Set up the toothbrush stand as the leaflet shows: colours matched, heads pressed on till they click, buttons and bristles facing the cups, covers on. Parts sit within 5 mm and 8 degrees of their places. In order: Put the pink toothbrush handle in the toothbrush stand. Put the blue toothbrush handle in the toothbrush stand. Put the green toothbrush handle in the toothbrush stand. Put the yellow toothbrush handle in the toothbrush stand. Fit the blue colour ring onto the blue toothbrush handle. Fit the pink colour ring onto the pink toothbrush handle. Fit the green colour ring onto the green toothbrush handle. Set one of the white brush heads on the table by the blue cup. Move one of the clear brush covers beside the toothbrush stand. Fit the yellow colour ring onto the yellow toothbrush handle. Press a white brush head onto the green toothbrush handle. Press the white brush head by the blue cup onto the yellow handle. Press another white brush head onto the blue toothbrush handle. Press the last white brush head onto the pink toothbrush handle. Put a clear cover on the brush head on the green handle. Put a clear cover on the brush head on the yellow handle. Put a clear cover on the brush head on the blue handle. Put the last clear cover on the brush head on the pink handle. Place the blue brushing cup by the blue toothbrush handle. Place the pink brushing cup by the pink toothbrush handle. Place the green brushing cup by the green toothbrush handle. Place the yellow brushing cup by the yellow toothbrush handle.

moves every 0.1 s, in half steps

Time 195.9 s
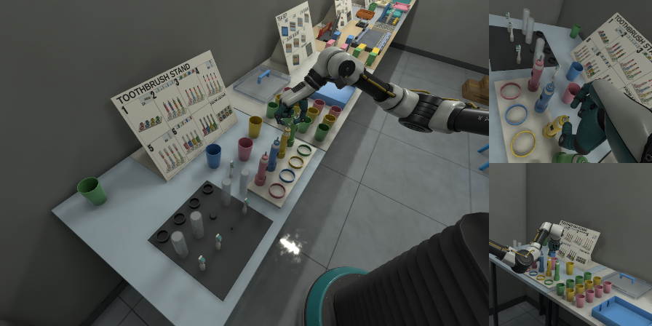C549 R545620400503598483401500483015t517526608i516569612m506543574r490540566l479539559e640594390

Rt501472517i499529514
Rt500469509i500528505
Rt498479501
Rt497489498i500507499
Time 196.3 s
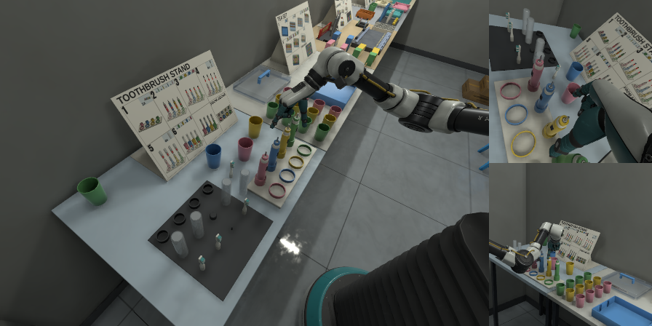C549 R545620400503598483401500483069t517491624i515605624m506543574r490540566l479539559e640594390

hold
hold
R497478490503496500500t499512501i500490501
R491458477506490501500t500513501i500488501
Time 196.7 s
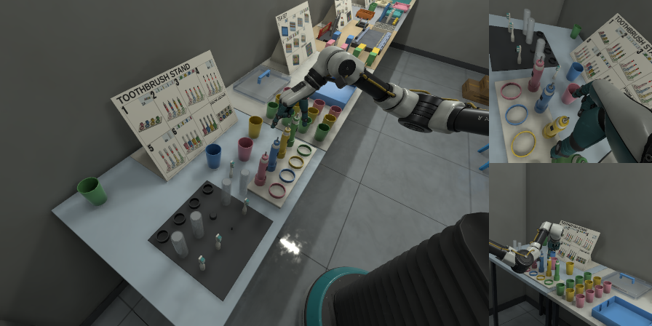C549 R545618399503599483402500482061t515495624i515598625m506543574r490540566l479539559e640594390

R475446449508484501500t500514501i500487501
R462452424511478502500t500512500i500488500
R448466402512472503500t500512500i500488500
R441476392516466505500t500512500i500489500
